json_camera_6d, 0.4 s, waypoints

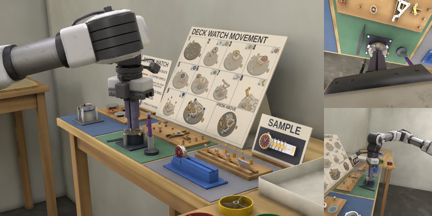R -75 40 1398, 5 97 25, 83 10 -55, 3. Base. Camera 1281, -5 -97 -25
{"arm": {"position": [-0.075, 0.040, 1.398], "rotation": [0.556, -0.237, 0.797, 0.829, 0.098, -0.550], "gripper": 0.003}, "base": [0.000, 0.000, 0.000]}

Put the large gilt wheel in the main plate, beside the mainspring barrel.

{"arm": {"position": [-0.075, 0.040, 1.397], "rotation": [0.556, -0.237, 0.797, 0.829, 0.098, -0.550], "gripper": 0.018}, "base": [0.000, 0.000, 0.000]}
